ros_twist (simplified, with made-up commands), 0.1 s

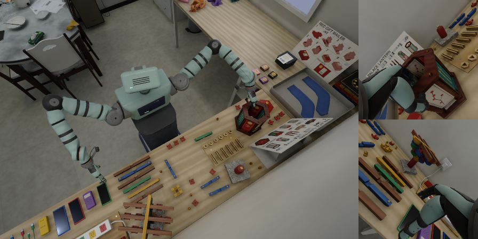R 315 -459 955, 0 0 -100, 100 0 0, 81, tips 13 -10 103, 18 89 104, 3 90 105. L 401 588 970, 3 -1 -100, -100 2 -3, 14, tips 14 -20 91, 14 -57 92, 5 -37 53. Base. Camera 737 -109 2052, -40 19 -90, 50 86 -4

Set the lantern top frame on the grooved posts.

right_twist: {linear: {x: 0.000, y: 0.000, z: 0.000}, angular: {x: 0.00, y: 0.00, z: 0.00}}
right_gripper: {position: 0.081}
right_thumb: {thumb_x: 0.000, thumb_y: 0.000, thumb_z: 0.000}
right_index: {index_x: 0.000, index_y: 0.000, index_z: 0.000}
right_middle: {middle_x: 0.000, middle_y: 0.000, middle_z: 0.000}
left_twist: {linear: {x: 0.000, y: -0.001, z: -0.019}, angular: {x: 0.00, y: 0.00, z: 0.00}}
left_gripper: {position: 0.000}
left_thumb: {thumb_x: 0.000, thumb_y: 0.000, thumb_z: 0.000}
left_index: {index_x: 0.000, index_y: 0.000, index_z: 0.000}
left_middle: {middle_x: 0.000, middle_y: 0.000, middle_z: 0.000}
cmd_vel: {linear: {x: 0.000, y: 0.000}, angular: {z: 0.00}}
